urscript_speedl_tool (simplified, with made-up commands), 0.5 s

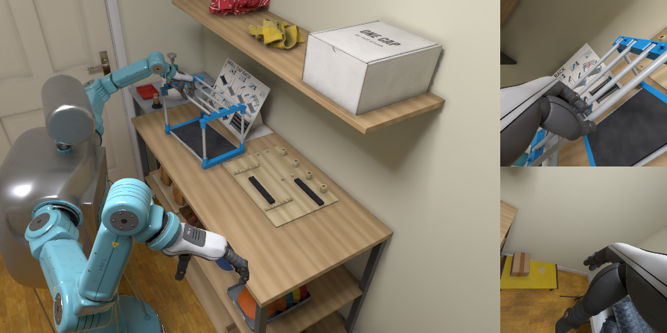R -51 609 443, 9 100 0, 100 -9 -1, 96, tips 15 -12 123, 21 106 124, 4 106 125. L -245 837 1551, 8 99 7, -77 11 -63, 6, tips 15 -36 124, 21 -56 126, 4 -57 125. Base. Camera 1122, 2 62 78, 100 -4 0

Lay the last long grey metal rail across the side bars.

right: speedl(in_tool([0.000, 0.000, 0.000, 0.00, 0.00, 0.00]), a=5)
right: rq_move(0)
right: set_thumb([0.000, 0.000, 0.000])
right: set_index([0.000, 0.000, 0.000])
right: set_middle([0.000, 0.000, 0.000])
left: speedl(in_tool([0.000, 0.003, 0.025, 0.00, 0.00, 0.00]), a=5)
left: rq_move(255)
left: set_thumb([-0.002, 0.017, 0.007])
left: set_index([0.001, -0.013, 0.005])
left: set_middle([-0.001, -0.004, 0.001])
set_base([0.000, 0.000, 0.000])
